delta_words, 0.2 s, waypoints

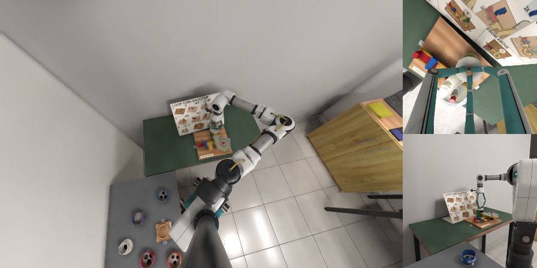R 102 931 502, 0 100 -2, 90 1 43, 12, tips 0 -13 199, 9 5 198, -12 6 199. Base. Head -48 64. Camera 1048, 0 90 43, 100 0 0

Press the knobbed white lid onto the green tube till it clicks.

R down 5 close 12t500508498i492495497m510491496 B500500500 E501500
